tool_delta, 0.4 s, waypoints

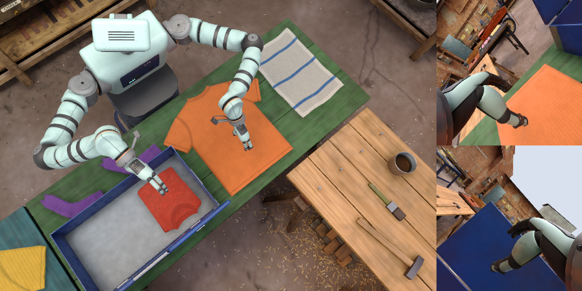R -169 1038 208, 38 85 -36, 63 -53 -57, 66, tips 12 0 104, 18 78 105, 3 78 105. L 118 1295 440, 0 100 1, -61 -1 79, 66, tips 13 0 104, 18 -79 105, 4 -78 105. Base. Camera 1470, 2 95 31, 100 -2 0

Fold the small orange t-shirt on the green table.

R613409524518504491499t500500500i500500500m500500500 L433457532500500491499t500500501i500500500m500499500 B500500500
